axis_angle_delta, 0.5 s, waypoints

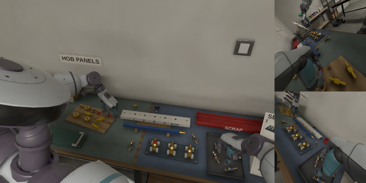R 689 -323 98, 3 12 -99, 70 70 11, 28, tips 21 24 153, 22 91 155, 9 54 93. L 661 336 41, 1 0 -100, -9 100 0, 7, tips 24 -38 134, 27 -73 136, 8 -56 79. Base. Camera -62 -386 954, 66 47 -59, 56 -83 -3

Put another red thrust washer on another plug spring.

right position: 0.0 0.0 0.0; gripper: 2.7; thumb: 0.0 0.1 0.0; index: 0.0 -0.1 0.0; middle: 0.0 0.0 0.0
left position: 0.1 -6.6 8.2; rotation: -0.04 -0.01 1.00 5.5; gripper: 0.0; thumb: 0.0 -0.6 -0.2; index: 0.1 0.5 -0.2; middle: 0.0 0.1 0.1
base: 0.0 0.0 0.0
